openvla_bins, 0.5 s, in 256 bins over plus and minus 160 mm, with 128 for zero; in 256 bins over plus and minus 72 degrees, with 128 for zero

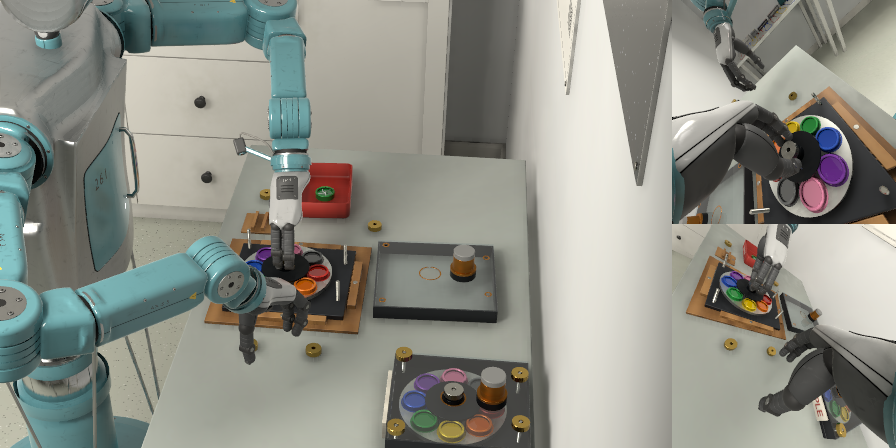R -93 168 1619, 1 82 57, 67 -43 60, 70, tips 15 4 125, 24 89 126, 6 89 125. L -84 48 1842, 1 82 58, -3 -58 82, 30, tips 15 -24 124, 24 -69 125, 6 -70 125. Base. Camera 1150, -1 -82 -57

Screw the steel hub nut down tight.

128 128 128 128 128 128 186 128 128 128 128 128 128 128 128 128 128 128 128 127 60 80 81 128 128 128 128 128 128 128 128 128 128 128 128
